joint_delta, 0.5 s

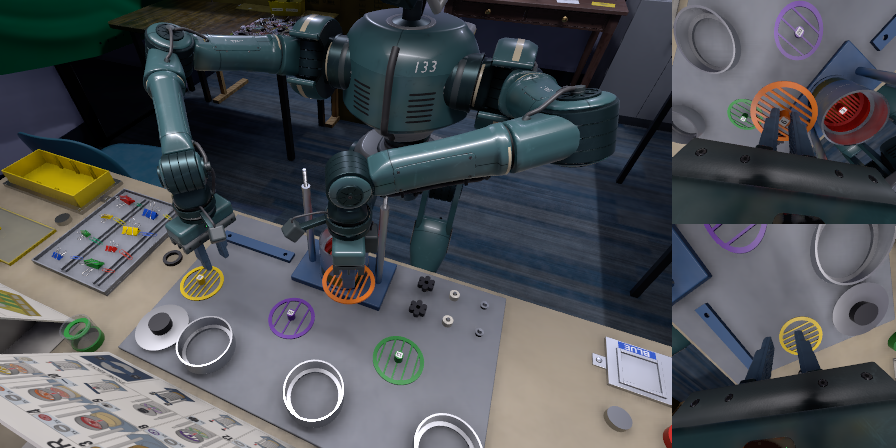R joints 109 38 -121 88 -74 72 -31, 515 -220 103, 0 0 -100, 97 -26 0, 30. L joints 108 18 -109 87 -72 79 -3, 486 54 148, 0 1 -100, -92 -39 0, 14. Torso joints 348. Base. Camera 859 208 672, -64 -30 -70, -41 91 -2

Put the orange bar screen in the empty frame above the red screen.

R453534481445479465496500 L546468521651518472673486 B500500500
